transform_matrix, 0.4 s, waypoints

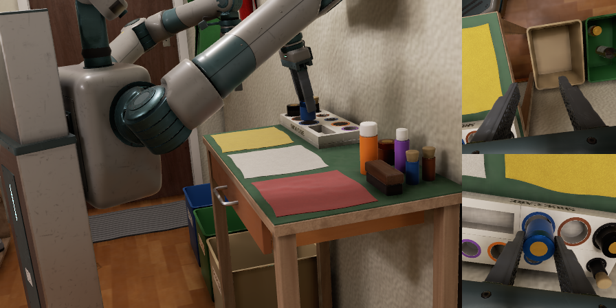R 626 -41 863, 19 -8 -98, 36 93 -1, 43. L 571 232 907, 0 0 -100, 36 93 0, 60. Base. Camera -380 -1206 1176, 51 81 -27, 83 -55 -9
right matrix: -0.911 0.365 0.191 0.626 0.356 0.931 -0.080 -0.041 -0.207 -0.005 -0.978 0.863; gripper: 0.043
left matrix: -0.933 0.361 -0.004 0.571 0.361 0.933 -0.003 0.232 0.002 -0.005 -1.000 0.907; gripper: 0.060
base: 0.000 0.000 0.000

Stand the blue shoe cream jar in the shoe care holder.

right matrix: -0.911 0.364 0.192 0.626 0.356 0.931 -0.077 -0.042 -0.207 -0.002 -0.978 0.859; gripper: 0.035
left matrix: -0.933 0.361 -0.004 0.571 0.361 0.933 -0.002 0.232 0.003 -0.003 -1.000 0.907
